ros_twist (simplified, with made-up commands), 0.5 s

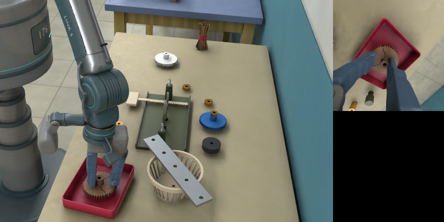R 447 -492 35, -11 -3 -99, -95 -28 11, 32. Camera 656 -1173 771, -7 80 -60, 99 12 5

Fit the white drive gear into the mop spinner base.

twist: {linear: {x: -0.002, y: 0.038, z: 0.063}, angular: {x: 0.00, y: 0.00, z: -0.01}}
gripper: {position: 0.032}
